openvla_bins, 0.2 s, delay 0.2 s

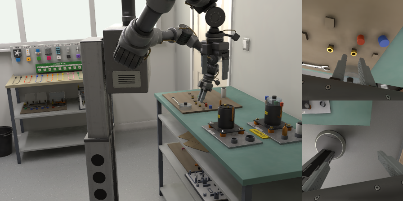R 237 -101 1314, 3 96 28, 47 23 -85, 110. L 307 -3 2181, -30 94 18, 24 26 -94, 26. Base. Camera 666, -3 -96 -28

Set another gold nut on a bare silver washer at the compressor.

128 128 128 128 128 128 255 126 137 129 129 127 128 61 128 128 128
